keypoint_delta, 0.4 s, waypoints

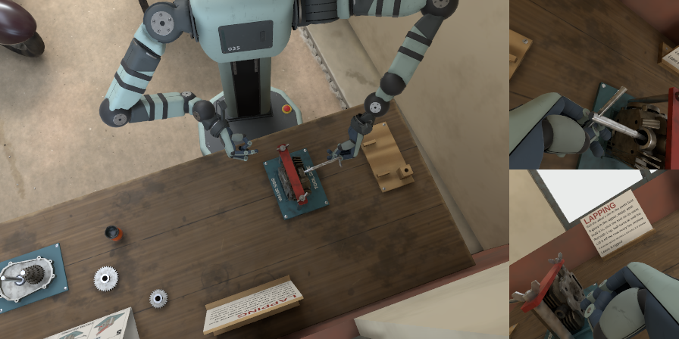R -27 1234 457, 97 17 -16, -16 1 -99, 0, tips 17 37 67, 15 40 104, 5 37 62, -8 34 55. L 195 1216 430, -91 29 -29, -41 -77 49, 0, tips 12 -51 97, 19 -37 103, 4 -26 96, -9 -37 46. Base. Camera 1335, -2 95 31, 100 2 0

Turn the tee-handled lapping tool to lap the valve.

R500500500t500500500i500499500m500500500r500500500 L502488500505499479496505514t506479483i495516490m500503498r500500500 B500500500
